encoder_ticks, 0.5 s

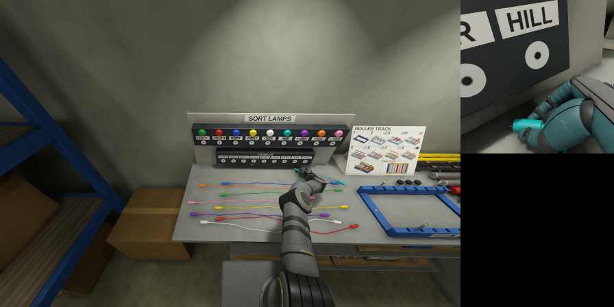R joints 9 93 -54 51 147 42 -37, 686 -272 10, 65 47 -59, 59 -81 0, 3, tips 14 28 104, 13 49 105, 6 37 57. Torso joints 578. Base. Head 0 42. Camera 24 158 738, 75 0 -66, 0 -100 0
2152,3101,1430,2632,3718,2530,1627,3,14,28,104,13,49,105,6,37,57,578,0,0,2048,2049,2521

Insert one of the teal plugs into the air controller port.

2120,3067,1432,2731,3736,2577,1590,0,14,45,98,16,33,99,6,38,52,578,0,0,2048,2049,2521
